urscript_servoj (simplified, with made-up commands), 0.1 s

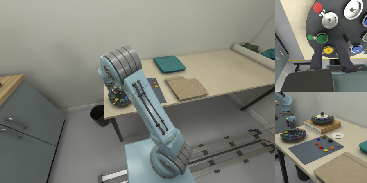R joints -36 37 -13 97 -4 55 -6, 534 244 84, 1 0 -100, 17 -98 0, 28. Torso joints 452. Camera 17 168 638, 65 -15 -74, -23 -97 0
servoj([-0.6320, 0.6371, -0.2300, 1.6966, -0.0708, 0.9609, -0.1087])
rq_move(155)
set_torso([0.452])

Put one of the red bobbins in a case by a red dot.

servoj([-0.5712, 0.5871, -0.2347, 1.7047, -0.0993, 1.0100, -0.1781])
rq_move(149)
